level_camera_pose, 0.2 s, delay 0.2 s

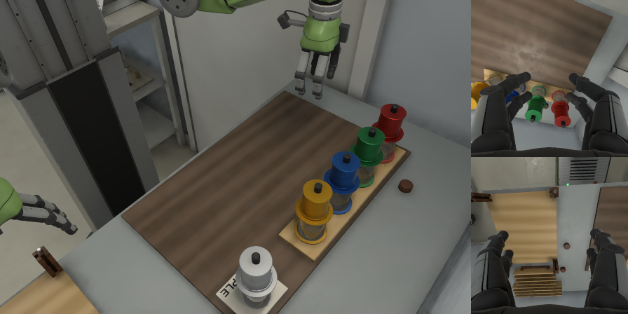R -349 488 277, 0 100 0, 70 0 72, 126, tips 18 -74 147, 18 74 147, -18 74 147, -18 -74 147. L 149 480 663, 1 100 0, 47 0 88, 60, tips 19 38 147, 18 -38 146, -18 -38 147, -18 37 147. Base. Camera 702, -4 73 68, 100 5 0
R413622319500600500570500572126t500500500i500500500m500500500r500500500 L537620416501600500547500588060t500500500i500500500m500500500r500500500 B500500500

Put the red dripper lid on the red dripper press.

L533621417500600500547500588060
